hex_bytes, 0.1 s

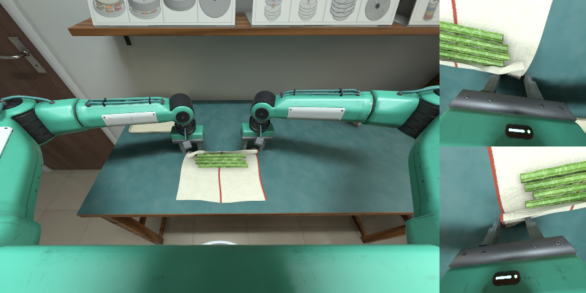R 134 498 404, -1 100 0, -100 -1 -1, 55. L -113 498 392, 2 100 2, -100 2 -2, 53. Base. Head 0 50. Camera 1291, 0 77 64, 100 0 0

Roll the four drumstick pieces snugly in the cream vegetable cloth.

7F48008008008008007F87E77FF801800800800849800800800800800
